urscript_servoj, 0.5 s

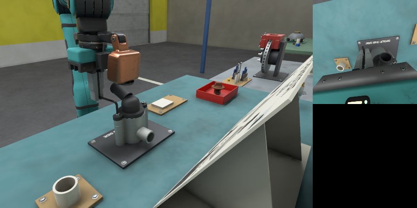R joints 6 -17 114 -3 83 -27, 479 -60 974, -2 -6 -100, -36 93 -5, 4. Camera 958 -187 1165, -76 49 -42, 55 84 0
servoj([0.1108, -0.2895, 1.9881, -0.0594, 1.4528, -0.4719])
rq_move(245)

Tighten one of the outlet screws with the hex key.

servoj([0.0944, -0.2958, 1.9929, -0.0511, 1.4552, -0.3321])
rq_move(255)
